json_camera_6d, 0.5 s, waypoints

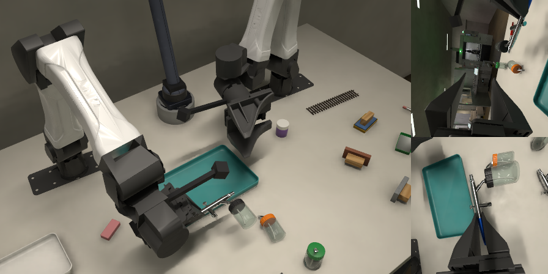R -13 143 791, 34 41 85, 53 66 -53, 10. L 78 14 823, 38 67 -64, 6 67 74, 56. Camera 739, -1 -71 -70
{"right": {"position": [-0.013, 0.143, 0.791], "rotation": [0.777, -0.630, -0.002, 0.533, 0.659, -0.532], "gripper": 0.010}, "left": {"position": [0.078, 0.014, 0.823], "rotation": [-0.922, 0.320, -0.216, 0.061, 0.673, 0.738], "gripper": 0.056}}

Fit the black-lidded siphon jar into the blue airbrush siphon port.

{"right": {"position": [-0.011, 0.187, 0.823], "rotation": [0.760, -0.637, 0.131, 0.577, 0.569, -0.586], "gripper": 0.001}, "left": {"position": [0.078, 0.014, 0.823], "rotation": [-0.922, 0.320, -0.216, 0.061, 0.673, 0.738], "gripper": 0.056}}
